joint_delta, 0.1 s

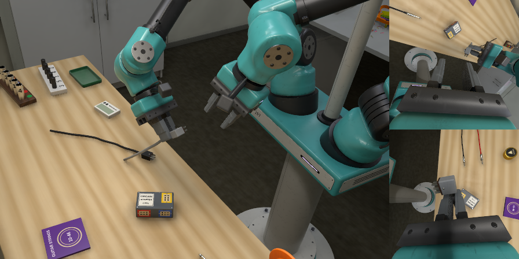R joints -20 45 85 32 58 74, 611 48 243, -21 68 -70, 95 31 2, 9. L joints -18 13 111 -11 41 47, 554 176 379, 29 -29 -91, 36 -85 38, 38. Camera 922 701 836, -40 -68 -62, -89 46 7

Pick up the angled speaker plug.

R479503474608567419491 L492487511508485518500
